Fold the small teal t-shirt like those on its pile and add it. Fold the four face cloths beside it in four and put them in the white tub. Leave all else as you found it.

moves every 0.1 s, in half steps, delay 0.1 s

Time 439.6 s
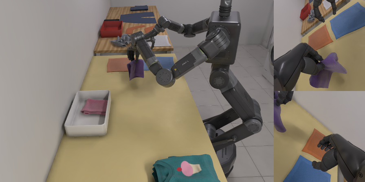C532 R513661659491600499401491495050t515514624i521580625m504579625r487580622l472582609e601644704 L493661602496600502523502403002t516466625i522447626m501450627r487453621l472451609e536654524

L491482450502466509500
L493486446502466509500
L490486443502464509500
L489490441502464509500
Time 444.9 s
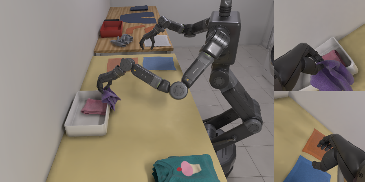C532 R513661658491600499401491495050t515514624i521580625m504579625r487580622l472582609e601644704 L446673528475597499597526505002t513465625i522448626m504446628r487452622l472451609e550661502

L467508499
L476502500
L489500499
hold
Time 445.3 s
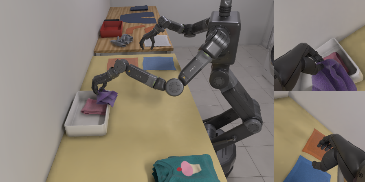C532 R513661658491600499401491495050t515514624i521580625m504579625r487580622l472582609e601644704 L438676528476597499597524505002t513465625i522448626m504446628r487452622l472451609e545658506

hold
hold
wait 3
L510482499498498504500
L521468500499498508500
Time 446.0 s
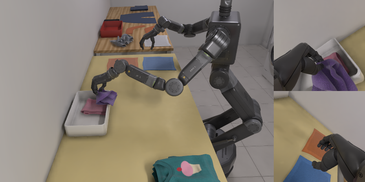C532 R513661658491600499401491495050t515514624i521580625m504579625r487580622l472582609e601644704 L438676528476597499597524505002t513465625i522448626m504446628r487452622l472451609e545658506

L531454500499500511500
L540448500499500514500
L545444501499500517500
L552446503500500518500
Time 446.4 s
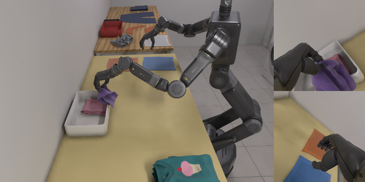C532 R513661658491600499401491495050t515514624i521580625m504579625r487580622l472582609e601644704 L443668527469595498595531505002t513465625i522448626m504446628r487452622l472451609e549660502

L556450504498500520500
L559452505498500520500e542516469
L563456509500500521500e545516472
L566460512498500523500e547520478
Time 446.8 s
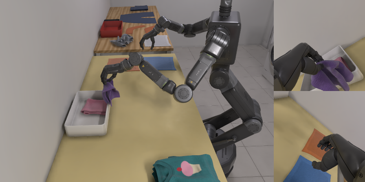C532 R513661658491600499401491495050t515514624i521580625m504579625r487580622l472582609e601644704 L453658528456590497590544504002t513464624i522448626m504446628r487452622l472451609e557663496

L570470517500500524500
L572480517500500524500
L572490517500500521500
L571498518500500521500m502519490
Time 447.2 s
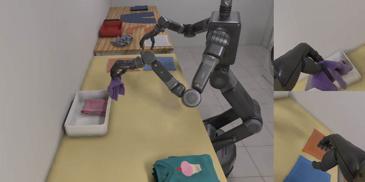C532 R513661658491600499401491495050t515514624i521580625m504579625r487580622l472582609e601644704 L466652531442581497581558504002t513464624i522447626m503446629r487452622l472451609e568668493

L565504518498500520500
L558506516499498517500
L546504514499498514500
L535504510499500511500
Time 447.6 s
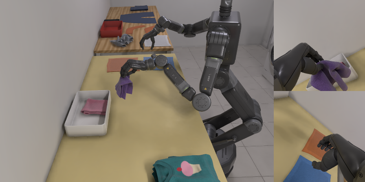C532 R513661658491600499401491495050t515514624i521580625m504579625r487580622l472582609e601644704 L479652534432573496573568504002t513463624i522447626m502446629r487452622l472451609e582675494

L518504506
hold
L501498502
hold
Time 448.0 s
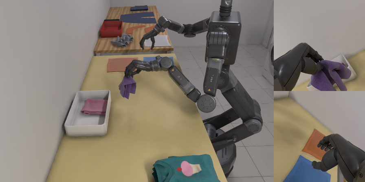C532 R513661658491600499401491495050t515514624i521580625m504579625r487580622l472582609e601644704 L483652536428569496569572504002t513463624i522447626m502446629r487452622l472451609e588677496

hold
hold
hold
hold
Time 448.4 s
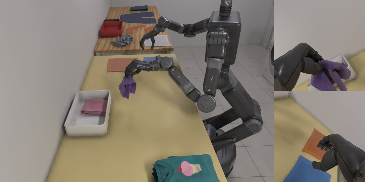C532 R513661658491600499401491495050t515514624i521580625m504579625r487580622l472582609e601644704 L483652536428570496569572504002t513463624i522447626m502446629r487452622l472451609e588677496

hold
hold
hold
hold
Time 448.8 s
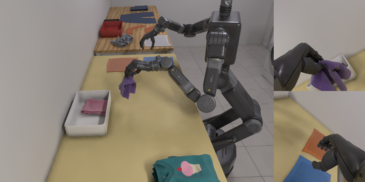C532 R513661658491600499401491495050t515514624i521580625m504579625r487580622l472582609e601644704 L483652536428570496570572504002t513463624i522447626m502446629r487452622l472451609e588677496

hold
hold
hold
hold
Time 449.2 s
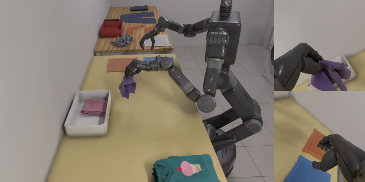C532 R513661658491600499401491495050t515514624i521580625m504579625r487580622l472582609e601644704 L483652536428570496570572504002t513463624i522447626m502446629r487452622l472451609e587677496

L501498502
L505498509497506497500
L510498518494512492500
L515498527490518488500e476472465
L519496534487520485500e468468462
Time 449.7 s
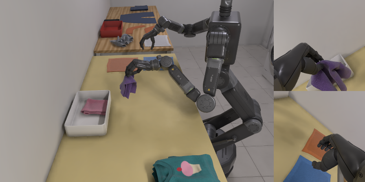C532 R513661658491600499401491495050t515514624i521580625m504579625r487580622l472582609e601644704 L484653538431572498572569498002t513463624i522447626m502446629r487452622l472451609e587676494

L521496540486524483500
L521498540484526482500
L521500540486526480500
L521500540486526480500
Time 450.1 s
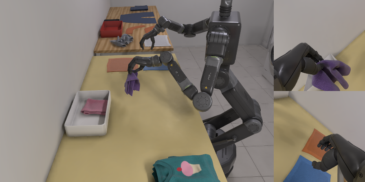C532 R513661658491600499401491495050t515514624i521580625m504579625r487580622l472582609e601644704 L488653546440580501578559479002t514464624i522447626m502446629r488453622l472451609e580669487

L519500541486526483500
L518500540486526483500
L518500540486526480500
L518502537486526480500
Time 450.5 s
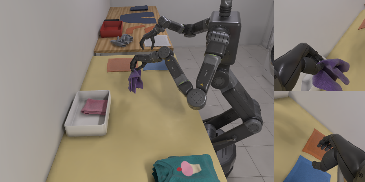C532 R513661658491600499401491495050t515514624i521580625m504579625r487580622l472582609e601644704 L492654553449586502579548462002t515464625i522447626m502447628r488453622l472451609e571663484

L517502535484526482500
L517502538484526482500
L517500538484526482500
L516502537486528480500
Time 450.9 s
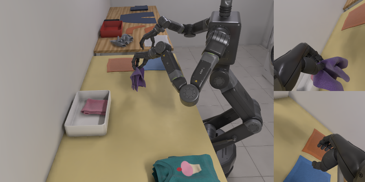C532 R513661658491600499401491495050t515514624i521580625m504579625r487580622l472582609e601644704 L496655561462593500575531441002t515464625i522447626m502448628r488453622l472451609e562657485

L514502535489528484500
L514504535490530485500m503516491
L514506535490530485500
L514506535490530485500
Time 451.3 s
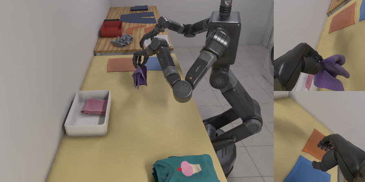C532 R513661658491600499401491495050t515514624i521580625m504579625r487580622l472582609e601644704 L499656568473596498564517425002t516464625i522447626m503448628r488453622l472451609e554654489

L514506535490530485500
L513508534491530487500
L513510534493530485500
L513512534491530484500
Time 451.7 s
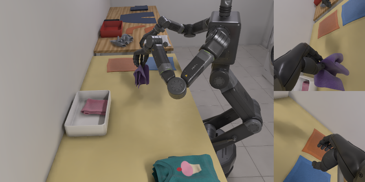C532 R513661658491600499401491495050t515514624i521580625m504579625r487580622l472582609e601644704 L502658575483598496548505413002t517464625i522447626m503448628r488453622l472451609e548652494

L513512534490532485500
L512512532491530487500
L512514532491530487500
L510516531491530487500
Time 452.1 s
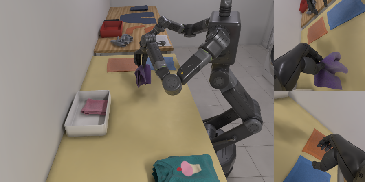C532 R513661659491600499401491495050t515514624i521580625m504579625r487580622l472582609e601644704 L504661581491599493531496405001t518464625i521447626m503449627r488453622l472451609e542651501

L511514528491528487500
L510512523492524488500
L508508519494520490500
L506506513496514493500
